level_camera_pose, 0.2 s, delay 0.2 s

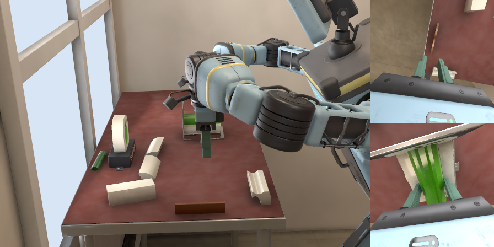R 46 613 1722, 0 100 0, 1 0 100, 56. L 29 495 1155, 0 100 0, 1 0 100, 28. Base. Camera 1556, -2 34 94, 100 5 0
R512653680500600500501500600056 L507624539500600500501500600028 B500500500

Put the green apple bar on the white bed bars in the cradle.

R511654680499600500501500600067
